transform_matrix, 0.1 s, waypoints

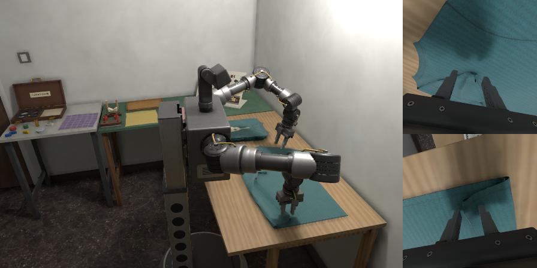R 391 -227 40, 0 0 -100, -99 -10 0, 36. L 509 270 101, -26 -3 -96, 35 -93 -7, 50. Base. Camera -64 -1235 1044, 6 87 -48, 100 -9 -4
right matrix: 0.103 -0.995 0.000 0.391 -0.995 -0.103 0.000 -0.227 0.000 0.000 -1.000 0.040; gripper: 0.036
left matrix: 0.899 0.349 -0.263 0.509 0.354 -0.935 -0.030 0.270 -0.256 -0.066 -0.964 0.101; gripper: 0.050
base: 0.000 0.000 0.000

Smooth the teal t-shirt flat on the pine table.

right matrix: 0.093 -0.996 -0.002 0.396 -0.996 -0.093 -0.001 -0.229 0.001 0.002 -1.000 0.026
left matrix: 0.900 0.345 -0.266 0.508 0.349 -0.937 -0.034 0.270 -0.260 -0.062 -0.963 0.100
